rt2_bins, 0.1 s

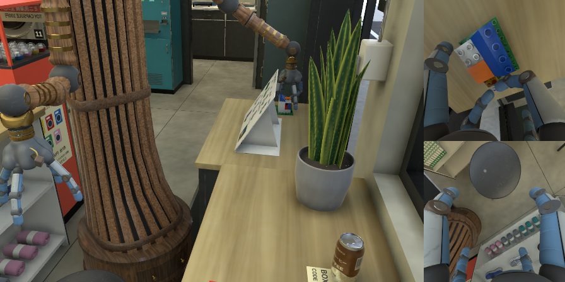R 444 -499 899, 12 0 -99, -70 -71 -8, 195, tips 0 -110 179, 109 0 179, 0 109 179, -109 0 179. L 245 890 808, -1 5 -100, -55 -83 -3, 9, tips 0 15 162, 121 0 175, 0 -14 162, -121 0 174. Base. Camera 1375 -673 1487, -67 59 -45, 66 75 0

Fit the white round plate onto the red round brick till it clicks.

0 128 128 128 128 128 128 0 128 128 128 128 128 128 128 128 128 128 128 128 128 128 129 128 128 128 242 128 129 129 128 128 128 128 127 129 128 128 128 128 128 128
